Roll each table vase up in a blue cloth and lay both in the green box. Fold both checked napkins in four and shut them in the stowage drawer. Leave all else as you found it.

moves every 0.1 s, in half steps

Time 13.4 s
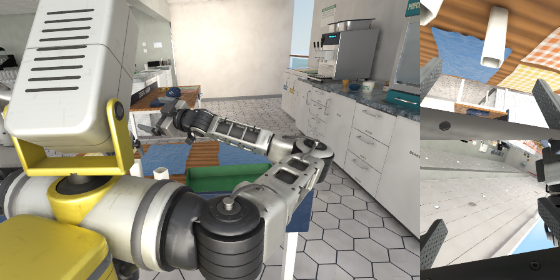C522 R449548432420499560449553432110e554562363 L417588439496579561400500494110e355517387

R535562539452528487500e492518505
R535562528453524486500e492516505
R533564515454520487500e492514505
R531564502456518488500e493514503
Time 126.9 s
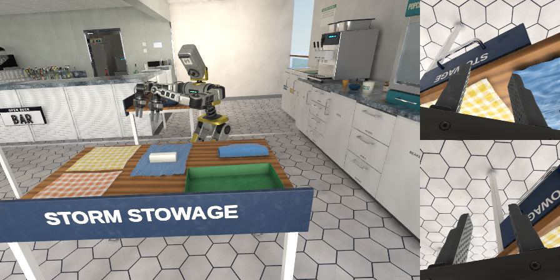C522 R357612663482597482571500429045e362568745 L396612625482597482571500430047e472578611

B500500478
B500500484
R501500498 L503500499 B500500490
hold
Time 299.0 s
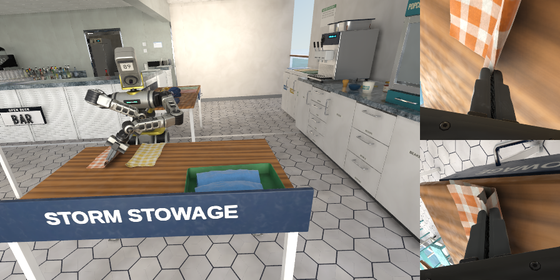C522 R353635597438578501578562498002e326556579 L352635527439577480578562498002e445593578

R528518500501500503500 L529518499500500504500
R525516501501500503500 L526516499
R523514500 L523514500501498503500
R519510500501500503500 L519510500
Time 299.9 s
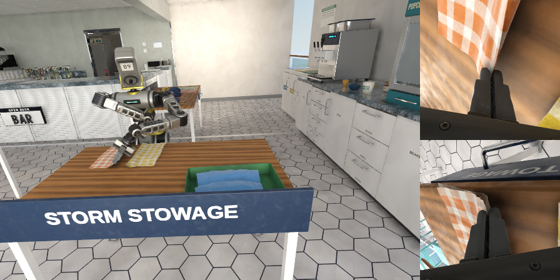C522 R360639597436576501576564499002e335561581 L359639526437575480577564499002e451596581

hold
hold
hold
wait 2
R502498501 L502498501
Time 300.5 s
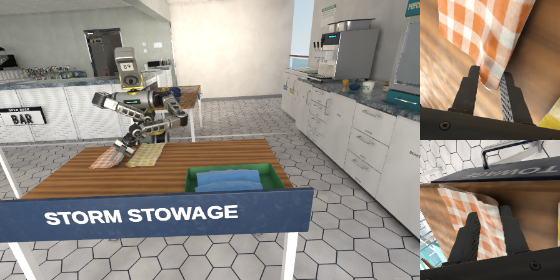C522 R360639597436576501576564499026e335561581 L359639527437575480576564499026e451597582

R509488501 L508490502
R517476499499500497509 L516478505501500498509
R519466500499500486500 L519464504500502484500
R511458497499500471500 L519456504501502471500
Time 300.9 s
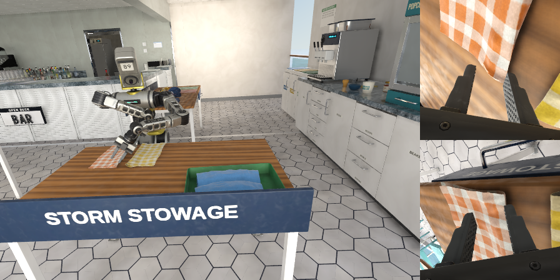C522 R363634597439579501579561499035e334558581 L362634527440578480580561499035e452593581

R488460488500500465500 L532458512501508468500
R466464479500500465503 L550464521501514471503
R456466476499500467500 L558466523504518474500e517454503
R456468476501500468500 L558466523505518473500
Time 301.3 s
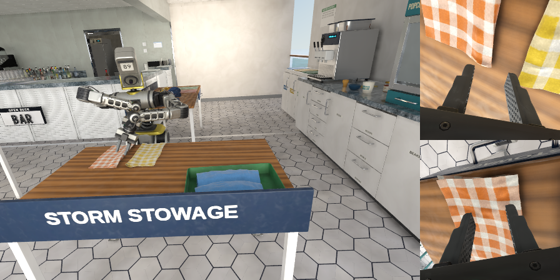C522 R357626593463593500593537498038e311550578 L371626531458589485591541491038e454583580

R456468476501500468500 L560468524505518473500
R456468472500500469500e381488520 L557468525504518474500
R455470454493500477500 L552472526496520479500
R454474437485498486503 L545476529490520485503
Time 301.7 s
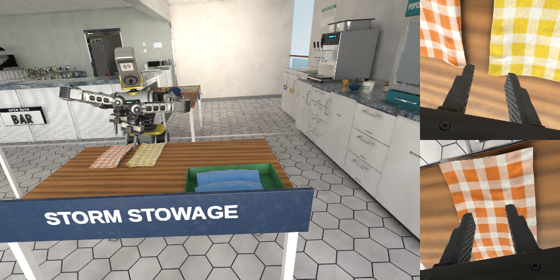C522 R347619586484599498599516498038e286548582 L384619536474596490595524478038e457575582

R453478430483498490500 L543478530487520487500
R452478429485500491500 L543478530487522487500
R450478428483500490500 L543478530488522486500
R451478426483498490500 L542478532487520487500
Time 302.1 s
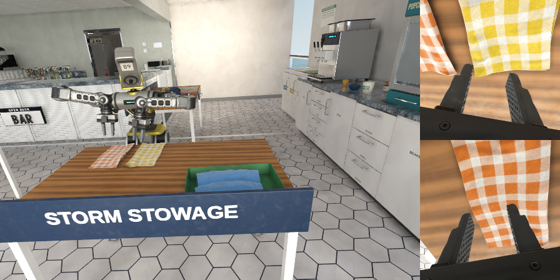C522 R336614570493599485600507498041e270549589 L394614543481597484591511461041e465573588

R452478429483498490500 L540478531487520487500
R456478434485498491500e455508532 L539480528488520488500
R473486460490500494500 L525488517493512491500
R491496488
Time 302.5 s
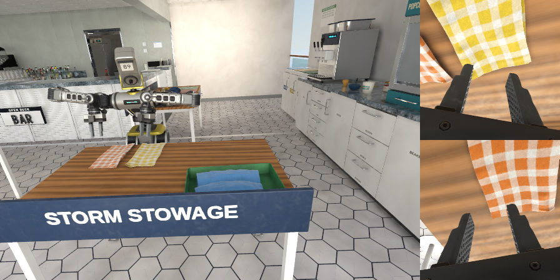C522 R328610558499597475600500499041e260552596 L401610549486597478586500449041e472571594

hold
hold
hold
hold
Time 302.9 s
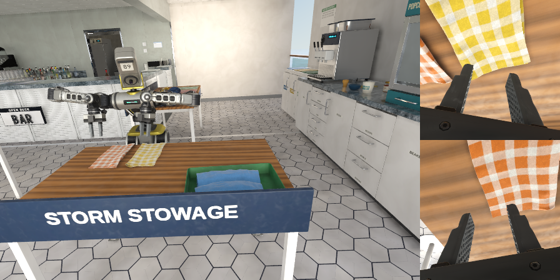C522 R327610557500597474600500498041e260552596 L401610549487597478586500449041e471571594

B496500498
B486500494
B472500488
B458501483
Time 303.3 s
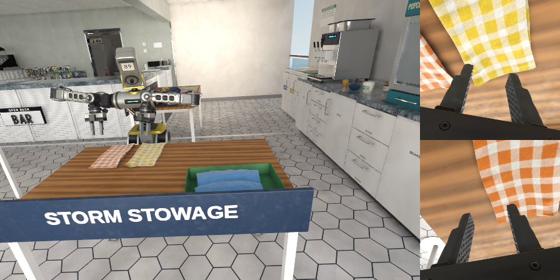C522 R325610566499597475600500496041e259552604 L399610556486597478585500447041e470571598

B448501479
L499498502 B443501477
B443501476
B448501478
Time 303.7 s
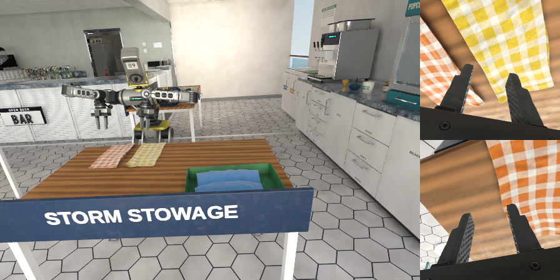C522 R320610594497597474599500488041e257552635 L393610579485597479581500441041e467571614

B456501482
L501502498 B468501487
B482500492
B493500499
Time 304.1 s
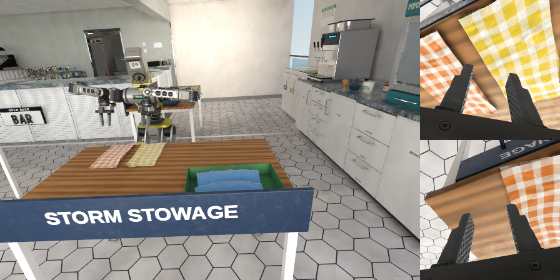C522 R318609609496597474599500485041e256552655 L391609590484597479578500438041e466571625

B489500506
B474500512
L501496505 B459499518
B448499523
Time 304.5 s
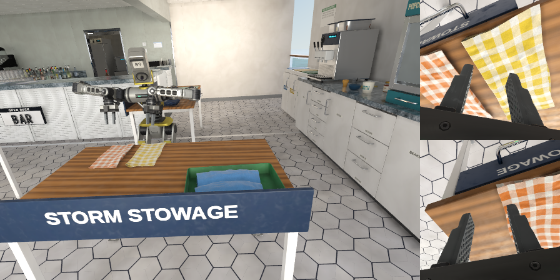C522 R324610619497597475599500489041e260552661 L397610604485597479581500441041e470571639

L502498501 B443499525
R502498501 B443499525
B447499523
B455499519
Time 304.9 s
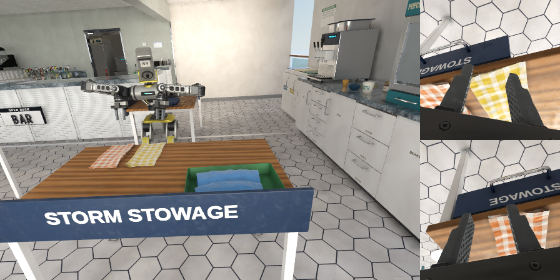C522 R334609641499597474600500497041e266551678 L408609631487597478585500448041e478571672

L499502497 B467499514
R499502497 B482500509
hold
hold
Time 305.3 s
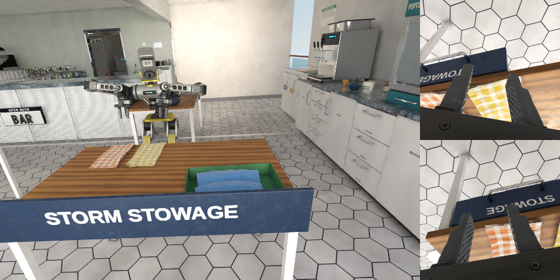C522 R336609647500597474600500499041e268551685 L411609639487597477586500450041e480571685

hold
hold
hold
hold
R502512497496488507500
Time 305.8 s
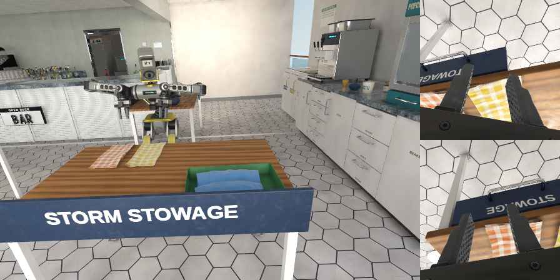C522 R336610646500597474600500499041e268552684 L410610638487597478586500449041e480571684

R503522495492476514500
R503528495492472516500
R502526492492472516500
R502526492492472516500
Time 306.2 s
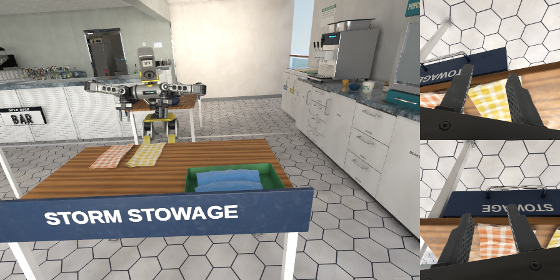C522 R337615645494595468598512518041e271553681 L410610638487597478586500450041e480571684

R502526492491474515500
R504526493491474515500
R504526493492472516500
R504526493493472515500
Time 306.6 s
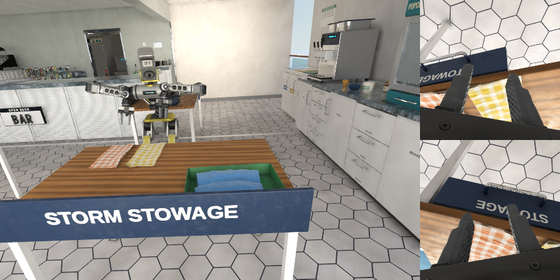C522 R338621643490591461589525537041e274554679 L410610638487597478586500450041e480571684

R504526493492472514500e511498493
R504526493491472515500e515500490
R504524493491474515500
R504526493492474516500
